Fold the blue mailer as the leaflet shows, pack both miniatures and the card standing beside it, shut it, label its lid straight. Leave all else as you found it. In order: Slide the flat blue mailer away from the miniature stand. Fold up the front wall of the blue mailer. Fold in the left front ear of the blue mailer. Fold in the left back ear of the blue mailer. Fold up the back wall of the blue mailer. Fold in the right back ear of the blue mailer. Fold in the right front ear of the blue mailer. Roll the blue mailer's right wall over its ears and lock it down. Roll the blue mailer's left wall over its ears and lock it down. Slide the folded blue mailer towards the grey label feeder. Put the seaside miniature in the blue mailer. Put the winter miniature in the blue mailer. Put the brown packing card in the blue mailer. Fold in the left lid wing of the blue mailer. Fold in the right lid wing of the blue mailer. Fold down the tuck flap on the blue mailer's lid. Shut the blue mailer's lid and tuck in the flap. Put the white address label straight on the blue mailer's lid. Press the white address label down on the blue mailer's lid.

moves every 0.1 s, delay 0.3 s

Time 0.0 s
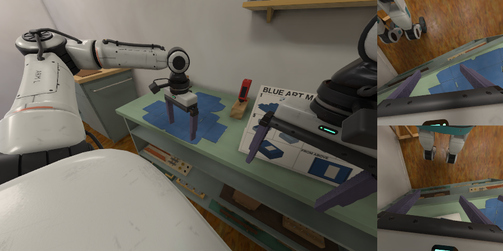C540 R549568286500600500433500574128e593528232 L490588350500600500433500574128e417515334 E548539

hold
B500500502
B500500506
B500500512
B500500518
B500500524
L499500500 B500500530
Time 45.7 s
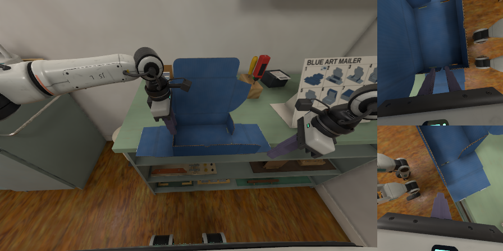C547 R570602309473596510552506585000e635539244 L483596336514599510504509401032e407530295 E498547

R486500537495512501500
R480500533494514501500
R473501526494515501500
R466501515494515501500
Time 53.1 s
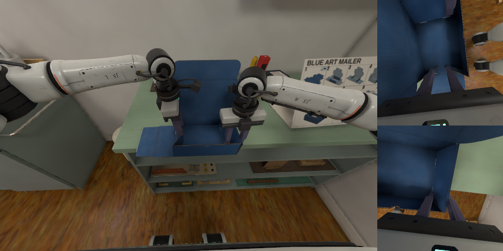C547 R544606324509600500599491505031e604543291 L490597336514599508504508400039e413530297 E498547

R502501500500500498500 L499509500
hold
hold
R502501501499500500500
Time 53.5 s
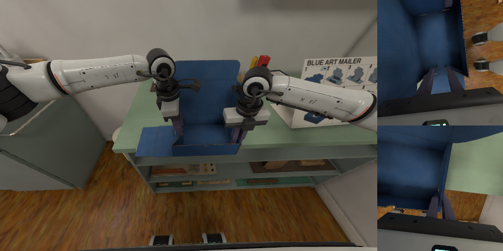C547 R545606324508600501600492504011e606543289 L490597336514599508504508400039e413530297 E498547

R502500501499500503500
R502500500500500504500
R502500501500500503500
R502499501500500502500
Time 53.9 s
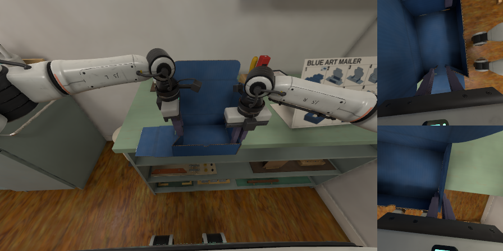C547 R545606324504600501600496504010e607543288 L490597336514599508504508400039e413530297 E498547

hold
hold
R501501501500500495500
R501503501500500488500
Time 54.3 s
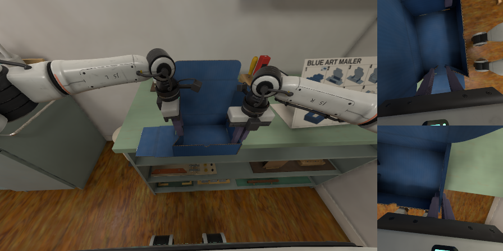C547 R545606324500600501600500504009e610544286 L490597336514599508504507400038e413530297 E498547

R501504501500500484500
R502505501500500483500
R501505501500500488500
R500505501500500494510
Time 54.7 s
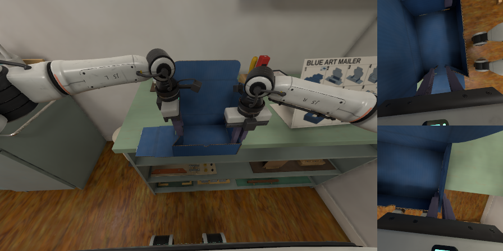C547 R546606324508600501600492504012e607543288 L490598336514599508504508400038e413530297 E498547

hold
hold
hold
hold
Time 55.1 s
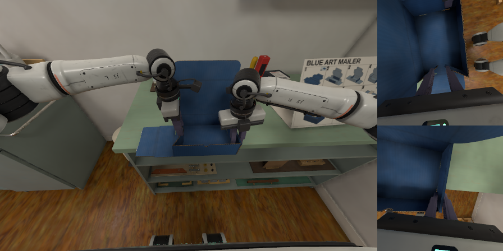C547 R546606325519598501598481504016e602543293 L490598336514599508504508400038e413530297 E498547

hold
R500498500500500500500
R500489500500500506500
R499477501500500512495
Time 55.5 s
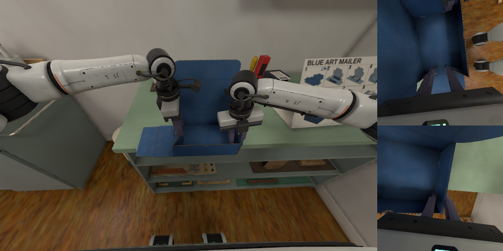C547 R546607324520598501598480504025e601543293 L490597336514599508504508400038e413530297 E498547

R498468502499500513500 L499509500
R495465505499500512500
R488480514499500508505e497490503 L497509500
R483498522 L498510500
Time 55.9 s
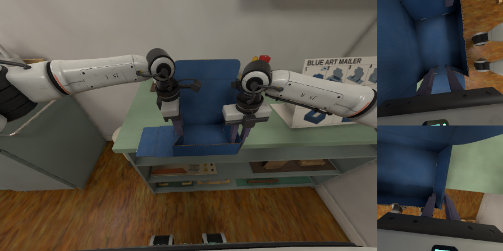C547 R545600324509600501600491504026e605541290 L490597336514599509504508400038e413530297 E498547

R486509517
R491513507
R496514501
R497514500
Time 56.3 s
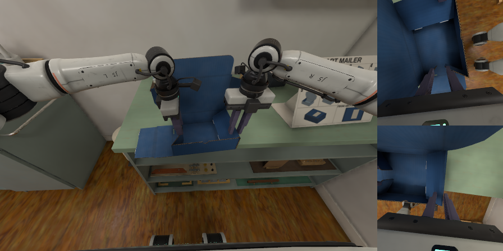C547 R541594330501600499600499505023e605537291 L490597336514599508504508400039e413530297 E498547

R497513500
R497510500499500500506
R497498500
R497487500
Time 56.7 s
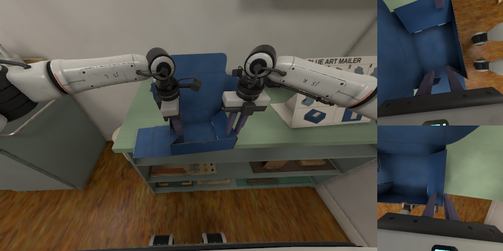C547 R541596331500600501600500505023e604539292 L490597336514599508504507400039e413530297 E498547

R497485500
hold
R499499500500500501515 L500509501
hold
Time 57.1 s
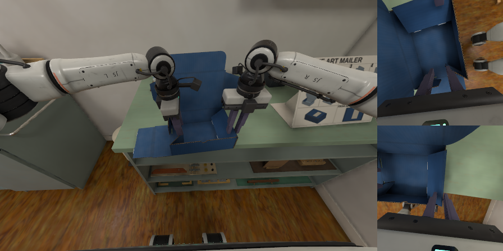C547 R541593331500600500600500505020e603538291 L490597336514599507504507400039e413530297 E498547

hold
hold
R500501501500500500485
hold
